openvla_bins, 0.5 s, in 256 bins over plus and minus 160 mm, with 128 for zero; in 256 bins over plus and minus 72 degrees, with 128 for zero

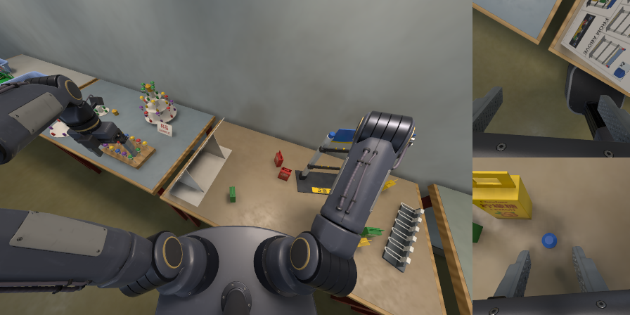R 459 315 718, 12 89 45, -97 21 -15, 48. L -410 -17 539, 0 58 81, 100 0 0, 110. Base. Head 0 54. Camera 831, 0 -58 -81

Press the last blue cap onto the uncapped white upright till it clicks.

134 160 145 128 128 128 73 128 128 128 128 128 128 255 128 128 128 128 128
